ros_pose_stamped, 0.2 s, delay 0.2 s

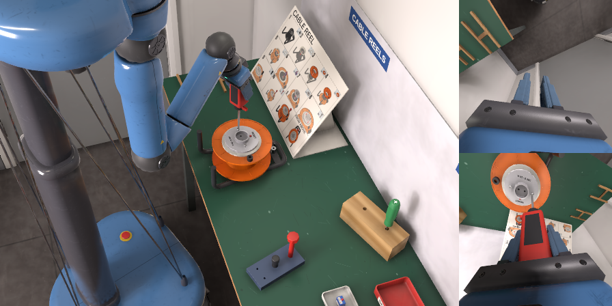R 416 -138 286, 36 6 -93, -18 98 -1, 46. L 372 402 207, 13 8 -99, -53 85 0, 24. Base. Camera -368 -1112 1496, 39 51 -77, 80 -61 0
right_pose: {position: {x: 0.4165, y: -0.1379, z: 0.2856}, orientation: {x: -0.089, y: 0.979, z: 0.014, w: 0.183}}
right_gripper: {position: 0.0462}
left_pose: {position: {x: 0.3715, y: 0.4016, z: 0.2067}, orientation: {x: -0.275, y: 0.958, z: 0.022, w: 0.074}}
left_gripper: {position: 0.0239}
base: {forward: 0.0000, left: 0.0000, turn_left: 0.000}

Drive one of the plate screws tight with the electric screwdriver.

right_pose: {position: {x: 0.4167, y: -0.1376, z: 0.2771}, orientation: {x: -0.089, y: 0.979, z: 0.014, w: 0.183}}
right_gripper: {position: 0.0364}
left_pose: {position: {x: 0.3712, y: 0.4017, z: 0.2068}, orientation: {x: -0.275, y: 0.958, z: 0.022, w: 0.074}}
base: {forward: 0.0000, left: -0.0001, turn_left: 0.000}
